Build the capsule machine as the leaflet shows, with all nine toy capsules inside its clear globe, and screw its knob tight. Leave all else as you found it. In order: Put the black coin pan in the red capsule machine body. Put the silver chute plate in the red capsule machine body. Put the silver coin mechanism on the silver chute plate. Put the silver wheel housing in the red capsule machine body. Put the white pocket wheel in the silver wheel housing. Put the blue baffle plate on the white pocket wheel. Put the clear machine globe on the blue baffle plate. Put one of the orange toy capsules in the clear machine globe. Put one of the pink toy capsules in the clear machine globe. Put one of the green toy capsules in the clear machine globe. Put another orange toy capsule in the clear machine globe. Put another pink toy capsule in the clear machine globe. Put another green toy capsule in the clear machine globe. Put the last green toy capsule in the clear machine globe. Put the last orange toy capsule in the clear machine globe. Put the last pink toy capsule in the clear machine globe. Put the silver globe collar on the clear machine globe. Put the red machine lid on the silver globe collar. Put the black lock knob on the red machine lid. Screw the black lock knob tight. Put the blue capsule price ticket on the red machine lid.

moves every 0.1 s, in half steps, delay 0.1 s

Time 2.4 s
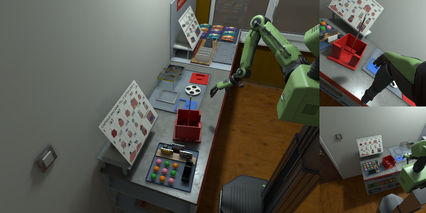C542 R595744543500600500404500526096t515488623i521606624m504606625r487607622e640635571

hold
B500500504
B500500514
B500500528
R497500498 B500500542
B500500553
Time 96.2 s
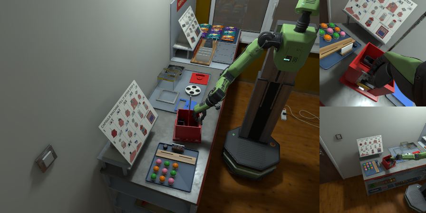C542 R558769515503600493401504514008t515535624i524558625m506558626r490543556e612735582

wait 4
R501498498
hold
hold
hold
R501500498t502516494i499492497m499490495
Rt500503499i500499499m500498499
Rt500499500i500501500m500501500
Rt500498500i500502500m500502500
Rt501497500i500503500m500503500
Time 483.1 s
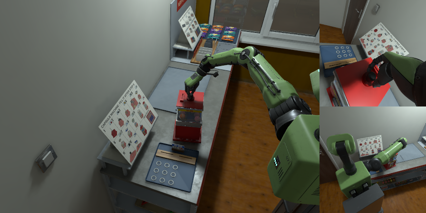C542 R543718518500600500406500466003t499535625i531562626m507544570r490541562e599634478

Rt508505499i495493498
Rt509505499
Rt510504499i494494497
R500500500t511505498i494494497
Rt511506498i492494497
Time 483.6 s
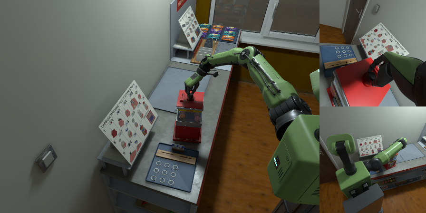C542 R542718518500600500406500465007t503533624i527564626m507544570r490541562e599634478

Rt511507498i492493498
Rt511508498i493492498
Rt509509497i495490497
Rt508510497
Rt502497500i498501500
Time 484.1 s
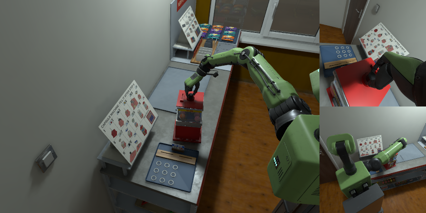C542 R542718518500600500406500465012t514529624i515569626m507544570r490541562e599634478

Rt501495500i500504500
Rt498495500i502504500
Rt492498500i507501500
Rt486503500i513497500
Rt485507500i515493500
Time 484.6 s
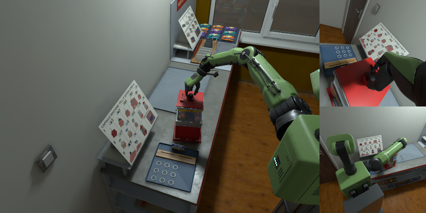C542 R543718518500600500406500466019t510524624i520573626m507544570r490541562e599634478

Rt490508500i510492500
Rt498509499i503492499
Rt505511499i496490498
Rt508511499i494489498
Rt508506500i495493498
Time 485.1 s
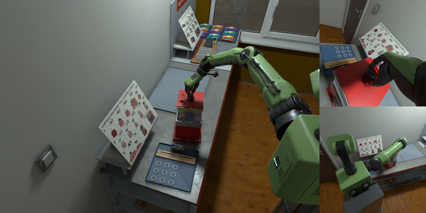C542 R543718518500600500406500466002t499536624i530562625m507544570r490541562e599634478

Rt509505500i495493498
Rt510505499i495494497
Rt511505499i494494498
Rt511505498i493494497
Rt511506498i492493498
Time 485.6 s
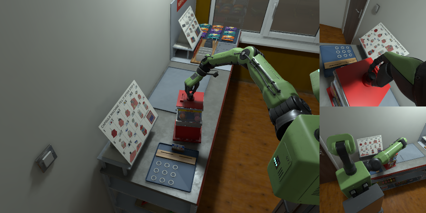C542 R542718518500600500406500465007t504532624i526565626m507544570r490541562e599634478

Rt512507497i493492497
Ri494491497
Rt509510497
Rt503499500i497500500
Rt502496500i499503500
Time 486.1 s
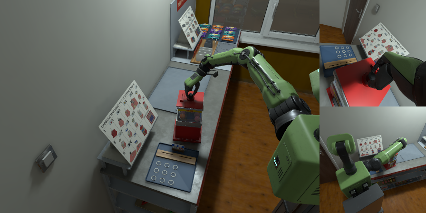C542 R542718518500600500406500465013t514529624i516569626m507544570r490541562e599634478

Rt500495500i499504500
Rt495497500i504502500
Rt488501500i511498500
Rt484506500i515494500
Rt486508500i513492500
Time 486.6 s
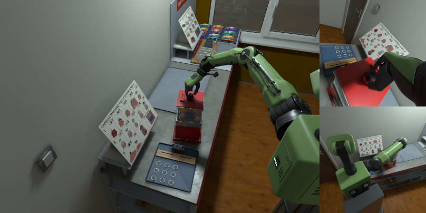C542 R543718518500600500406500466017t506525624i523571626m507544570r490541562e599634478

Rt495508500i506492500
Rt503510500i498491499
Rt508511499i494490498
Rt509507500
Rt509505499
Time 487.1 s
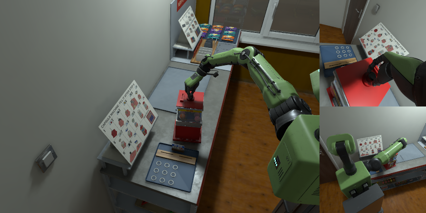C542 R543718518500600500406500466002t499536624i530562626m507544570r490541562e599634478

Rt509505499i495494497
Rt510505499i494494498
Rt511505498i493494497
Rt511506498i492494497
Rt512507497i493493497
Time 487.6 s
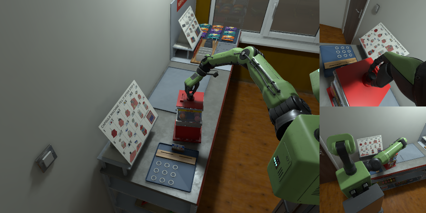C542 R542718518500600500406500465009t505532624i525566626m507544570r490541562e599634478

Rt511508498i494491498
Rt509509498i495490498
Rt504499500i496500500
Rt502497500i498502500
Rt501495500i499503500
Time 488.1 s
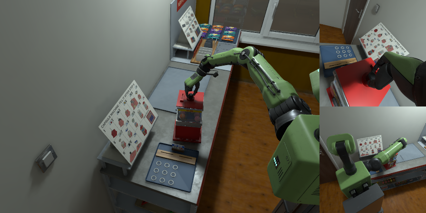C542 R542718518500600500406500465014t514528625i515570626m507544570r490541562e599634478

Rt498496500i502502500
Rt491499500i508500500
Rt485504499i514496499
Rt485508499i515493499
Rt491508500i509492500
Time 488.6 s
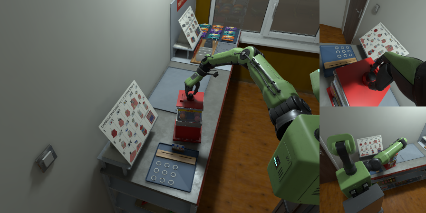C542 R543718518500600500406500466015t503527624i526570626m507544570r490541562e599634478

Rt499509500i501492499
Rt506511499i495490498
Rt508510499i494490498
Rt508505500i495493499
Rt509505500
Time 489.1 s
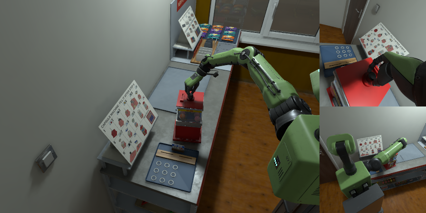C542 R543718518500600500406500466002t499536624i529562626m507544570r490541562e599634478

Rt510504499i495494497
Rt511505498i494494497
Rt511505498i492494497
Rt511506498i492493498
Rt511508498i493492498
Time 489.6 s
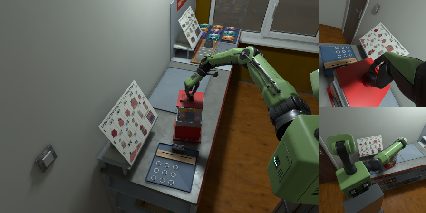C542 R542718518500600500406500465010t506531624i523567626m507544570r490541562e599634478

Rt510509498i495491498
Rt508510497
Rt504498500i498501500
Rt502495500i499504500
R501500498t500495500i500503500
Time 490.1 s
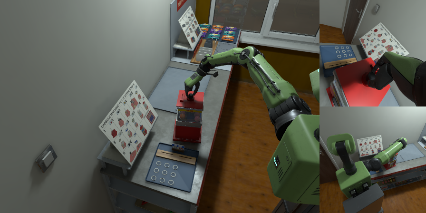C542 R542718518500600500406500465014t515528624i515570626m507544570r490541562e599634478

Rt494497500i506501500
Rt487502500i512498500
Rt484506499i515494499
Rt488509499i511492499
Rt496509500i504492499
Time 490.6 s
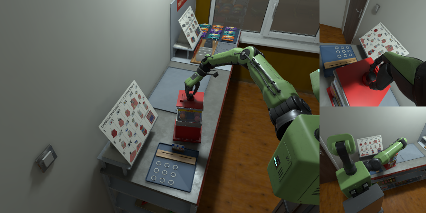C542 R542718518500600500406500466013t500528624i529568626m507544570r490541562e599634478

Rt504510500i497491499
Rt508510499i494490498
Rt509506500
Ri496493498
Rt509505500i495494498
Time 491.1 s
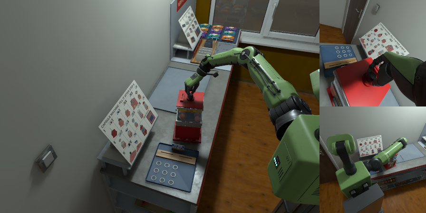C542 R542718518500600500406500466003t500535624i529562626m507544570r490541562e599634478

Rt510505499i494494498
Rt512505498i493494497
Rt512506498i493494498
Rt512507497i493493497
Rt511508497i494491497
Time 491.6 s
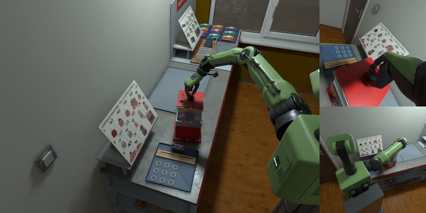C542 R542718518500600500406500465011t508530624i522567626m507544570r490541562e599634478

Ri495490497
Rt503499500i496500500
Rt501496500i498503500
Rt501496500i500504500
Rt497497500i504502500
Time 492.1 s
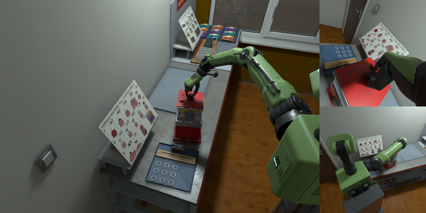C542 R542718518500600500406500466016t515526624i514571626m507544570r490541562e599634478

Rt490500500i510499500
Rt484505500i514495500
Rt485508500i513493500
Rt493509500i507492500
Rt502510499i500491499
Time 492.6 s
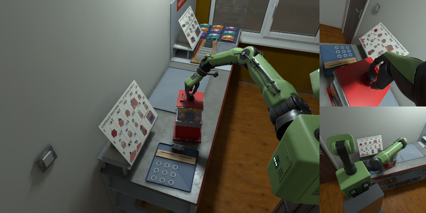C542 R542718518500600500406500466011t497530625i531567626m507544570r490541562e599634478

Rt508511499i495490498
Rt508509499i494490498
Rt508505500i495493498
Rt509505500i495494498
Rt510504499i494494497
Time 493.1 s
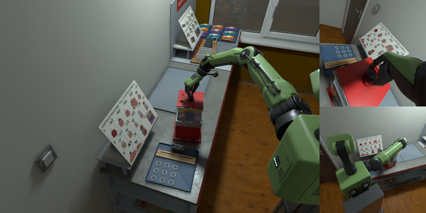C542 R542718518500600500406500466003t500535624i529562626m507544570r490541562e599634478

Rt511505498i493494497
Rt512506498i493494497
Rt512507498i493493498
Rt511508498i494491498
Rt509509497i495490498
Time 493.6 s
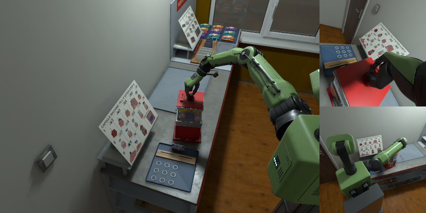C542 R542718518500600500406500465012t510530625i520568626m507544570r490541562e599634478

Rt507510497
Rt502497499i498501499
Rt501495500i499504500
Rt498495500i501504500
Rt493498500i507501500
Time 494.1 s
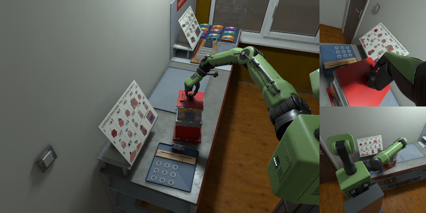C542 R542718518500600500406500466017t515526624i515572626m507544570r490541562e599634478

Rt486503500i513497500
Rt484507500i515493500
Rt489509500i510492500
Rt498509500i502492499
Rt506511499i496490498
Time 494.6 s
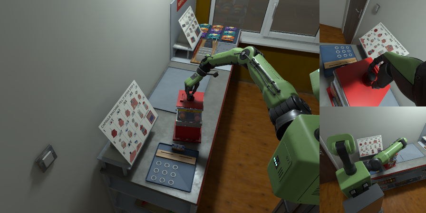C542 R542718518500600500406500466009t497531625i532565626m507544570r490541562e599634478

Rt508511499i494490498
Rt508506499i495493498
Rt508505500
Rt510505499i495494497
Rt511505499i494494498
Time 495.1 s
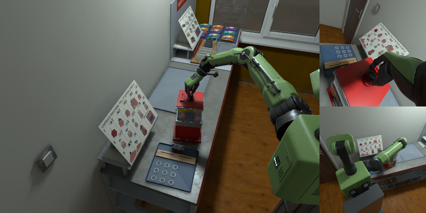C542 R542718518500600500406500466004t501535624i528563626m507544570r490541562e599634478

Rt512505498i493494498
Rt512506498i493493498
Rt511508497i493492497
Rt510509497i494491497
Rt509510497
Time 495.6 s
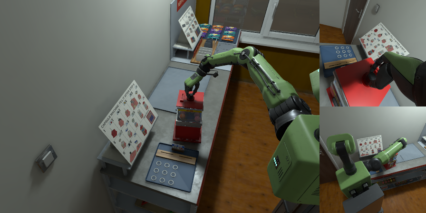C542 R542718518500600500406500465012t510529624i519568626m507544570r490541562e599634478

Rt504499500i497501500
Rt502496500i499504500
Rt501495500
Rt496497500i505502500
Rt489501500i511498500
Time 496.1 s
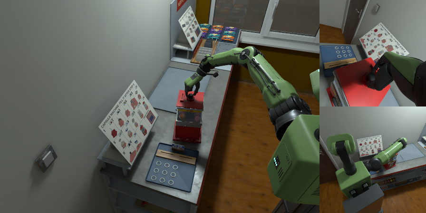C542 R543718518500600500406500466018t515525624i515572626m507544570r490541562e599634478

Rt484506500i515494500
Rt486508500i513492500
Rt494509499i505492499
Rt503510499i498491498
Rt508511499i494490498
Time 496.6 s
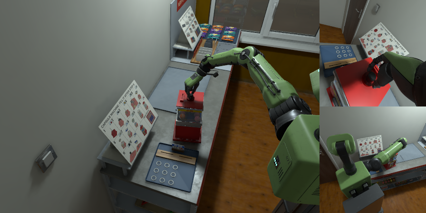C542 R542718518500600500406500466005t497534624i532563625m507544570r490541562e599634478

Rt509506500
Ri495494499
Rt509505500i495494498
Rt510505499i494494498
Rt511505498i493494497
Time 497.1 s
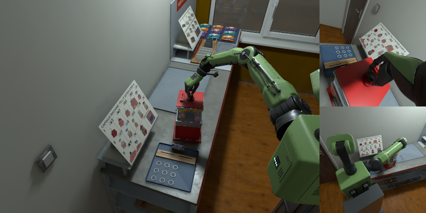C542 R542718518500600500406500466005t501534625i528563626m507544570r490541562e599634478

Rt512506498i493494497
Rt512507497i493493497
Rt511509497i494492497
Rt509509497i495490498
Rt504499500i496500500
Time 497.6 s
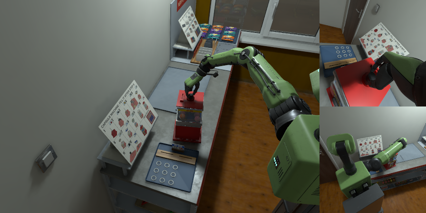C542 R542718518500600500406500465012t512529624i517569626m507544570r490541562e599634478

Rt502497500i498502500
Rt501495500i500504500
Rt498496500i503503500
Rt491499500i508500500
Rt485504500i513496500
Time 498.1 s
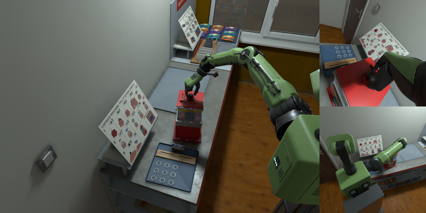C542 R543718518500600500406500466019t514524624i517573626m507544570r490541562e599634478

Rt484508500i514492500
Rt491509500i509492500
Rt500509499i501491499
Rt507511499i496490498
Rt508510499i494490498
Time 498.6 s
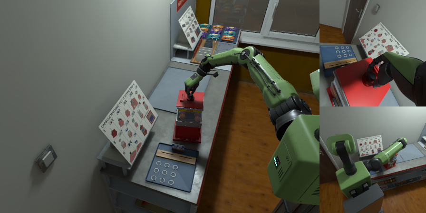C542 R542718518500600500406500466003t499535624i531562626m507544570r490541562e599634478

Rt508506500i495493498
Rt509505500i495494498
Rt510505499i495494497
Rt511505498i494494497
Rt512505498i493494497
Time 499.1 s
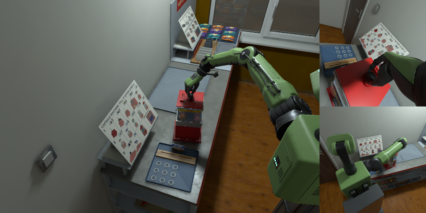C542 R542718518500600500406500466006t502533624i527564626m507544570r490541562e599634478

Rt512506498i492493498
Rt511508498i493492498
Rt510509498i494491498
Rt508510497
Rt503498499i497501499
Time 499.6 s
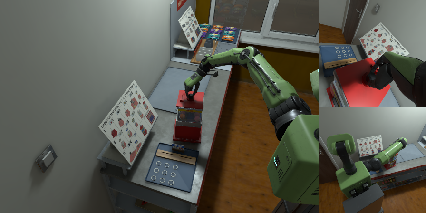C542 R542718518500600500406500465012t513529625i516569626m507544570r490541562e599634478

Rt501495499i499504499
Rt499495500i500503500
Rt494497500i506501500
Rt487502500i512498500
Rt484507500i515494500
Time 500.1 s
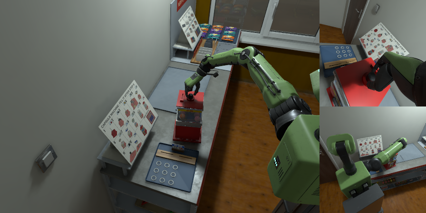C542 R543718518500600500406500466019t511524624i518572626m507544570r490541562e599634478

Rt488509500i511492500
Rt496509500i504492500
R501500498t504510500i497491499
Rt508510499i494490498
Rt509506500i495492498
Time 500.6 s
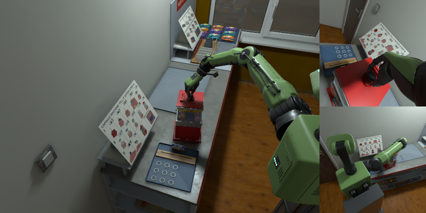C542 R543718518500600500406500466003t499536624i530562626m507544570r490541562e599634478

Ri496493498
Rt510505500i496494498
Rt511505499i494494498
Rt512505498i493494497
Rt512506498i492493497
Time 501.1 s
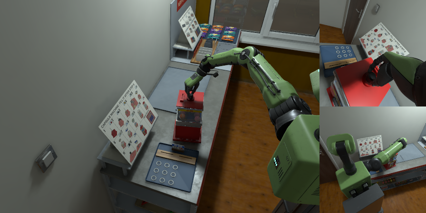C542 R542718518500600500406500465007t503533625i526565626m507544570r490541562e599634478

Rt512507497i493492497
Rt511508497i494491497
Rt509509497
Rt504499500i497500500
Rt503496500i499503500
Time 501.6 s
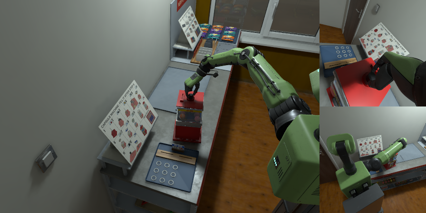C542 R542718518500600500406500465013t513529624i515569626m507544570r490541562e599634478

Rt501495500i499504500
Rt497497500i503502500
Rt490500500i510499500
Rt485505500i515495500
Rt485508500i514492500
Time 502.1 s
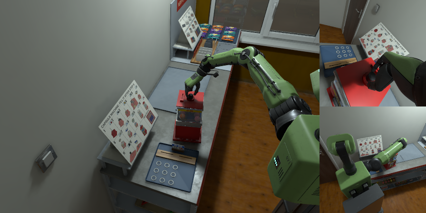C542 R543718518500600500406500466018t508525624i522572626m507544570r490541562e599634478

Rt492508500i507492500
Rt501510500i499491499
Rt508511499i495490498
Rt508510499i494490498
Rt508505499i495493498
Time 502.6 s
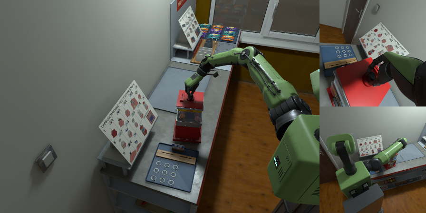C542 R543718518500600500406500466002t499536624i530562626m507544570r490541562e599634478

Rt509505500i495494498
Rt510504499i494494497
Rt511505498i493495497
Rt512506498i493494497
Rt512507498i493493498
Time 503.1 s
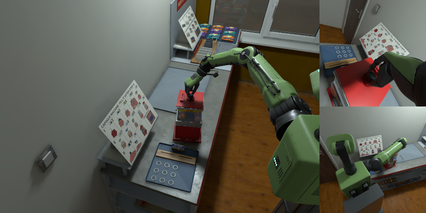C542 R542718518500600500406500465009t504532624i524566626m507544570r490541562e599634478

Rt511508498i494491498
Rt510509497i495490497
Ri497490497
Rt502497500i498501500
Rt500495500i499504500
